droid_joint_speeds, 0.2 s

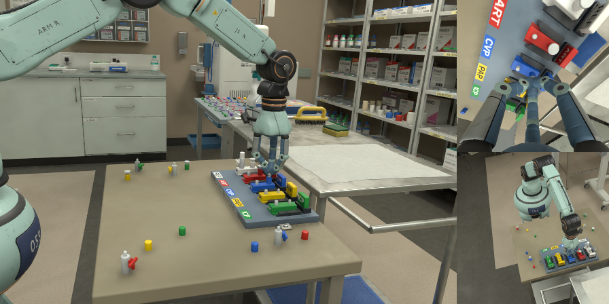R joints -7 45 70 -1 57 7, 610 78 74, 2 1 -100, 100 1 2, 0, tips 0 -7 147, 6 3 147, -7 4 147. Torso joints 292. Base. Camera 262 -757 374, 26 92 -28, 96 -26 4

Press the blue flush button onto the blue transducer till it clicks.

[0.00, 0.05, -0.01, 0.00, -0.04, 0.00, 1.00, 0.000, 0.015, -0.004, -0.018, -0.008, -0.011, 0.020, -0.009, -0.010, -0.001, 0.000, 0.000, 0.00]
